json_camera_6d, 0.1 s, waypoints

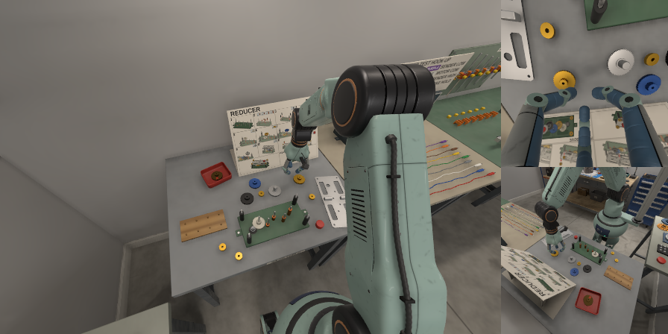R 179 9 820, 0 66 75, -94 -26 23, 28, tips 0 -22 147, 19 11 146, -19 11 147. Base. Camera 715, 0 -65 -76
{"arm": {"position": [0.179, 0.009, 0.820], "rotation": [-0.348, 0.703, -0.621, -0.938, -0.259, 0.232], "gripper": 0.028, "thumb": [0.000, -0.022, 0.147], "index": [0.019, 0.011, 0.146], "middle": [-0.019, 0.011, 0.147]}, "base": [0.000, 0.000, 0.000]}

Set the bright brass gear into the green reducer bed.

{"arm": {"position": [0.225, 0.022, 0.848], "rotation": [-0.348, 0.705, -0.618, -0.937, -0.257, 0.236], "gripper": 0.030, "thumb": [0.000, -0.022, 0.146], "index": [0.019, 0.011, 0.147], "middle": [-0.020, 0.011, 0.146]}, "base": [0.000, 0.000, 0.000]}
